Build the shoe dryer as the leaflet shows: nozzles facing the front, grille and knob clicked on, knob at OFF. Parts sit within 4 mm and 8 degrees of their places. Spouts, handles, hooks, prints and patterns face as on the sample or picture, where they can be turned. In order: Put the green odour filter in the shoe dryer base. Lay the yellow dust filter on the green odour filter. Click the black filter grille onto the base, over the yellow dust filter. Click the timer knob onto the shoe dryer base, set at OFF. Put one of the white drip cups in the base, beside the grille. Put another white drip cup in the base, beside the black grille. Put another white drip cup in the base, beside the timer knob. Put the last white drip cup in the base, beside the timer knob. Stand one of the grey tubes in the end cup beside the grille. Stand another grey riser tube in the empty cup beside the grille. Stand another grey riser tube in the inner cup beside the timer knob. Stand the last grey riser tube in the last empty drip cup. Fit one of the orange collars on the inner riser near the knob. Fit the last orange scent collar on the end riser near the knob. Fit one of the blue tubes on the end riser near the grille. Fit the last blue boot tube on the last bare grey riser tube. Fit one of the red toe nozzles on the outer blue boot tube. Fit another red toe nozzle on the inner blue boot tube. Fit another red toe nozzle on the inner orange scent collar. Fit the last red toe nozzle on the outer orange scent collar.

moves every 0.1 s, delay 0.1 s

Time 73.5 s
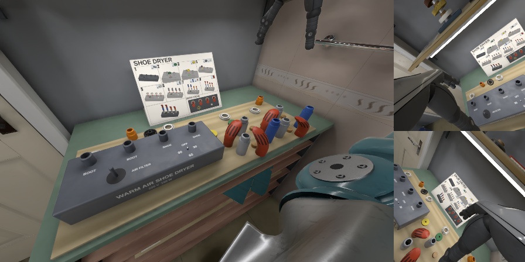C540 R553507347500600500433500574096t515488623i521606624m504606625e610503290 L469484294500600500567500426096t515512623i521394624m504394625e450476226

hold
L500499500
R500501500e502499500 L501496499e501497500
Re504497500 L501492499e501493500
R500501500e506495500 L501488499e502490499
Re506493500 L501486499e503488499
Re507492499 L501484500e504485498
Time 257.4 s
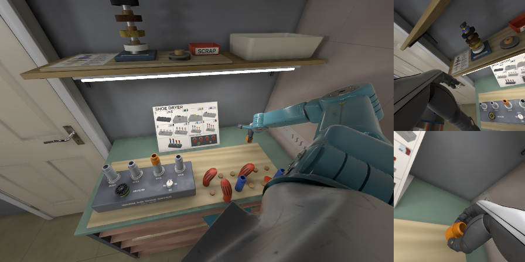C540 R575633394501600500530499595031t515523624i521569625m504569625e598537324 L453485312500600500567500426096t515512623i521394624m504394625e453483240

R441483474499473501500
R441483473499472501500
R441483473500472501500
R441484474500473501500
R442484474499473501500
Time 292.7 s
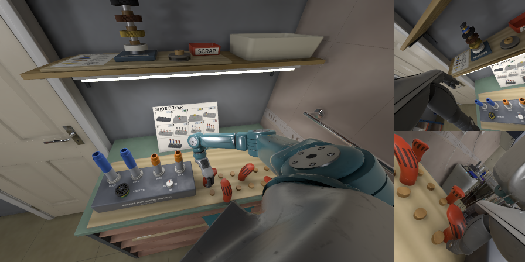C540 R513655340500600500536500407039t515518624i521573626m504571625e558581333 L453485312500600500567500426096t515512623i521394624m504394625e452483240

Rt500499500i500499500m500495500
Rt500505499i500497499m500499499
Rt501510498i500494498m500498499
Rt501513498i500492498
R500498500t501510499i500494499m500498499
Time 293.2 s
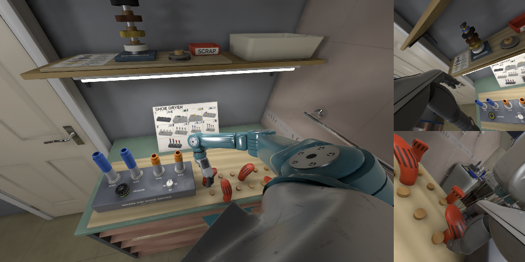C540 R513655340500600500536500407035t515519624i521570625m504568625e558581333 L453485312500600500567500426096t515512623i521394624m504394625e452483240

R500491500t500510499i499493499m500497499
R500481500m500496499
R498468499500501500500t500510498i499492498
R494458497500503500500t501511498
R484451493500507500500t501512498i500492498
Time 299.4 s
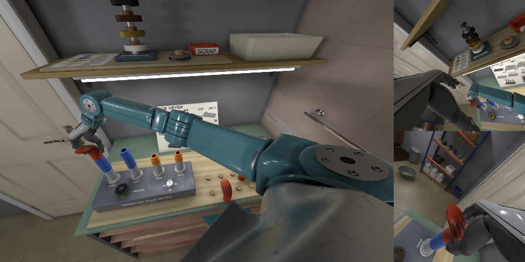C540 R399595337500600498400500497050t515513624i521579626m503578625e491555322 L453485312500600500567500426096t515512623i521394624m504394625e452483240

R500474500
R500464500
R501453499500499500500e499471503
R505447498500498500500e500469504
R522453496500493500500
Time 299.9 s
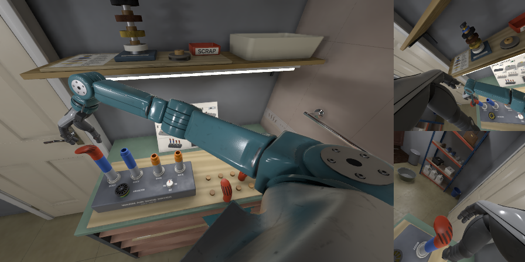C540 R399578337500600498400500496075t515501624i521591626m504591625e491546323 L453485312500600500567500426096t515512623i521394624m504394625e453483240

R539468492500487500500
R552493492500482500500
R557515491500480500500
R559526491499480500500
R559528492499480500500
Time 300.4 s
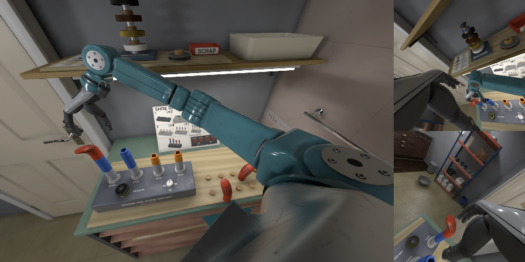C540 R420567333499600499404499472075t515501624i521591626m504592625e506549335 L453485312500600500567500426096t515512623i521394624m504394625e453483240

R558529494500479500500
R558529495500479499500
R559530496499479499500e548519505
R558530497499480499500e549514503
R558529499499480499500e548513499
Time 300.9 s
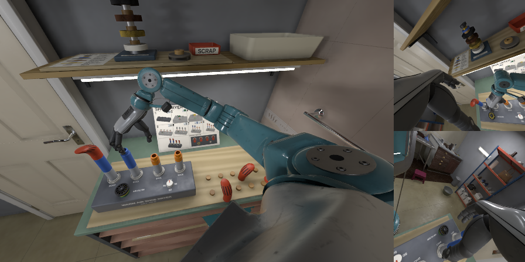C540 R454583330499600499423499436075t515501624i521591626m504592625e538565341 L453485312500600500567500426096t515512623i521394624m504394625e453483240

R558529500500479500500
R558530501500479500500
R559530502500479499500
R558529504500480499500
R558529506499480499500
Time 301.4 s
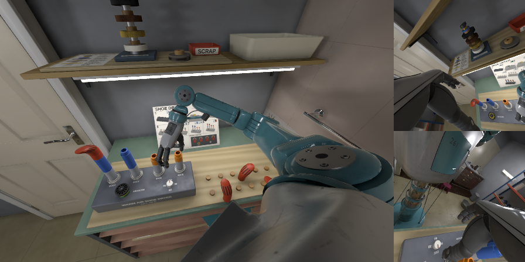C540 R482597330499600500449499414075t515501624i521591626m504592625e558569339 L453485312500600500567500426096t515512623i521394624m504394625e452483240

R558529507499479500500
R557528508500479500500
R557528509501480499500
R557528511500480499500
R556528512500480500500
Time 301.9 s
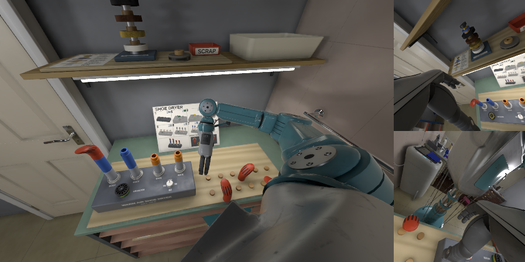C540 R516614335500600500488500401075t515501624i521591626m504592625e581563332 L453485312500600500567500426096t515512623i521394624m504394625e452483240

R555528513501480500500
R555527515501480500500
R554526515500480499500
R549524515500482499500
R542521514501484500500
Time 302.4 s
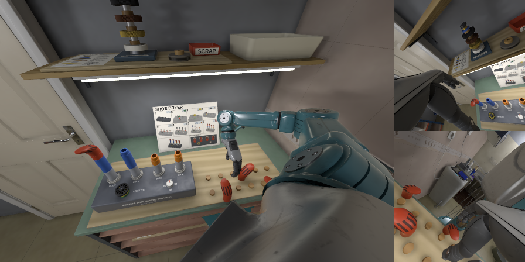C540 R543627341500600499521499402075t515501624i521591626m504592625e589558329 L453485312500600500567500426096t515512623i521394624m504394625e452483240

R535517512501487500500
R528514509501490500500
R519510507500493500500
R513506505500495499500
R507503502
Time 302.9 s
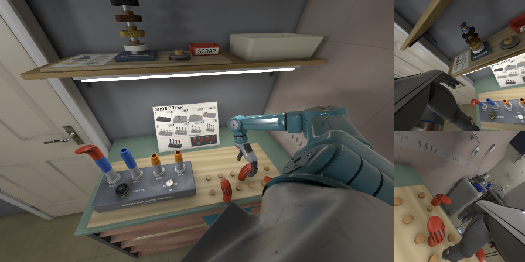C540 R562636348500600499543500410075t515501624i521591626m504592625e592555327 L453485312500600500567500426096t515512623i521394624m504394625e452483240

R502501501
hold
hold
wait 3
R499500500
hold
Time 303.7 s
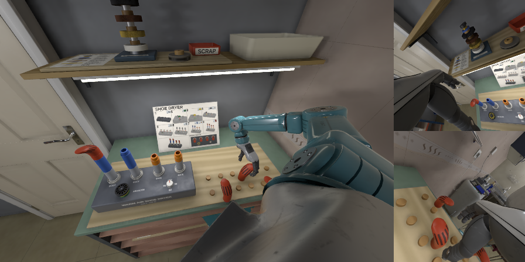C540 R563636348500600500544500410075t515501624i521591626m504592625e592555327 L453485312500600500567500426096t515512623i521394624m504394625e452483240

hold
hold
R500508500t500506500i500496500m500495500
R500517500
R499525500t500506500m500495500
R500529500t500506500i500496500m500495500
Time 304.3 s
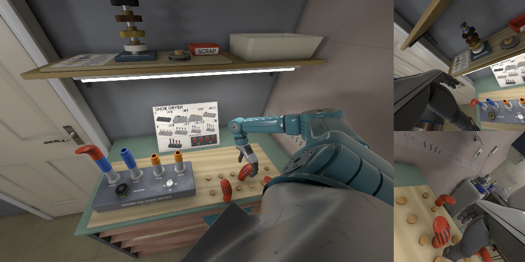C540 R562641348500600500544500410067t515506624i521588626m504587625e590560327 L453485312500600500567500426096t515512623i521394624m504394625e452483240

R500529500t500505500i500496500m500495500
R500526500t500505500m500495500
R500519500t500504500i500496500m500495500e494510500
R499511500t500504500i500496500m500495500e497504500
R500504500t500504500i500496500m500495500e499500501
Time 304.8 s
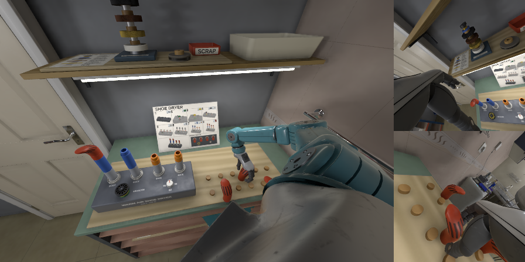C540 R562654348500600500544500410054t515513624i521583626m504580625e587567327 L453485312500600500567500426096t515512623i521394624m504394625e453483240

R500502500t500504500i500495500m500495500
R500500500t500504500i500495500m500495500
Rt500504500i500495500m500495500
Rt500504500i500494500m500495500
Rt500504500i500494500m500495500
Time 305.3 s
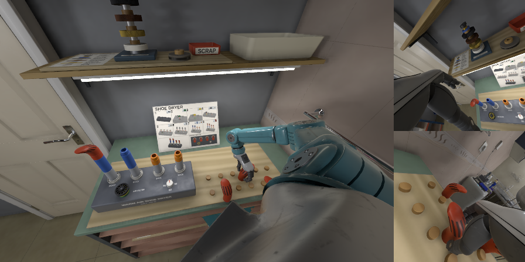C540 R562655348500600500544500410042t515518624i521577626m505574625e586567327 L453485312500600500567500426096t515512623i521394624m504394625e453483240

Ri500494500m500495500
Rt500499500i500494500m500495500
Rt500502500i500497500m500499500
Rt500508499i500496499m500499499
Rt501515498i500494498m500499499
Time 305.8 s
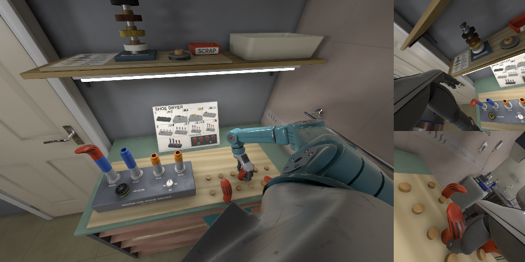C540 R562655348500600500544500410036t515518624i521570626m505568626e586567327 L453485312500600500567500426096t515512623i521394624m504394625e453483240

Rt501515497i500493498m500497499
R500499500t501515497i499490498m500495499
R499491500
R498481499
R495468498500502501500
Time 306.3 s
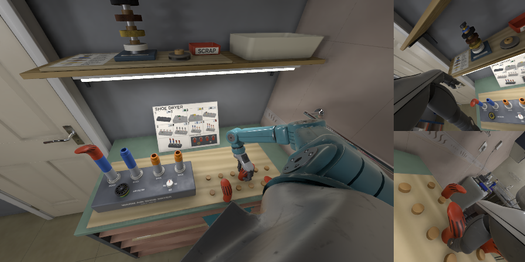C540 R562653348500600500544500410033t515521624i521571626m504569625e587566327 L453485312500600500567500426096t515512623i521394624m504394625e453483240

R488459495500505500500
R475455490500510500500
R462456486500515500500
R451463483499519500500
R444470482499522500500
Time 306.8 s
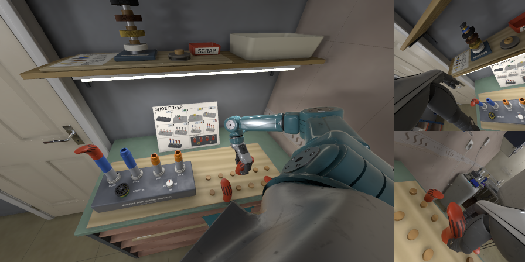C540 R552632344500600501531501405033t515521624i521571626m504568626e591556328 L453485312500600500567500426096t515512623i521394624m504394625e453483240

R441475483499524500500
R440476485499524501500
R439476487500524501500
R438475489500524500500
R438475491500524500500
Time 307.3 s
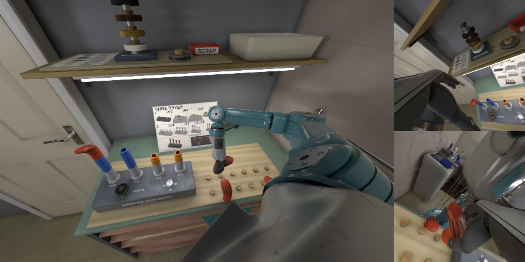C540 R520618335500600501489501401033t515521624i521571626m504568626e582563332 L453485312500600500567500426096t515512623i521394624m504394625e453483240

R439475493499524501500
R439475496499525501500e465508511
R439475498500525500500
R438475500500524500500
R438476502500524501500
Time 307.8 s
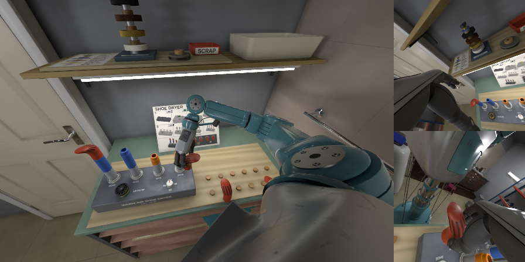C540 R484602332501600500443501418033t515521624i521571626m504568626e558570338 L453485312500600500567500426096t515512623i521394624m504394625e453483240

R438476504500524501500
R439476506500524500500
R439476509500524500500
R440476511501524501500
R445479512501522500500
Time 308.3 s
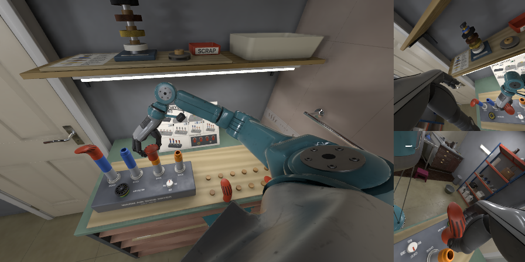C540 R454590334501600499416500446033t515521624i521571626m504568626e537568340 L453485312500600500567500426096t515512623i521394624m504394625e453483240

R451481512501520500500
R459485511501516501500
R468488510501513501500
R477492508501509500500
R485495506500506500500
